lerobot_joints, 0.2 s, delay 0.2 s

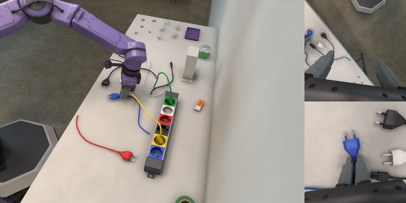R joints 107 -6 -45 64 74 -89 10, 557 -402 16, -20 8 -98, 40 92 -1, 10. L joints 131 -8 74 51 91 125 -167, 482 -83 344, 0 0 -100, 0 100 0, 94. Torso joints 674. Camera 272 -1014 709, 39 55 -74, 85 -52 6
{"right_j1.pos": 107.3, "right_j2.pos": -6.3, "right_j3.pos": -45.0, "right_j4.pos": 64.0, "right_j5.pos": 73.7, "right_j6.pos": -89.1, "right_j7.pos": 10.4, "right_grip.pos": 11, "left_j1.pos": 131.3, "left_j2.pos": -7.9, "left_j3.pos": 73.9, "left_j4.pos": 50.9, "left_j5.pos": 90.8, "left_j6.pos": 125.4, "left_j7.pos": -166.9, "left_grip.pos": 100, "t1.pos": 674.1}

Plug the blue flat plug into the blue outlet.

{"right_j1.pos": 103.9, "right_j2.pos": -3.1, "right_j3.pos": -39.9, "right_j4.pos": 55.2, "right_j5.pos": 70.1, "right_j6.pos": -109.4, "right_j7.pos": 15.4, "right_grip.pos": 12, "left_j1.pos": 131.3, "left_j2.pos": -7.9, "left_j3.pos": 73.9, "left_j4.pos": 50.8, "left_j5.pos": 90.8, "left_j6.pos": 125.4, "left_j7.pos": -167.0, "left_grip.pos": 100, "t1.pos": 673.9}
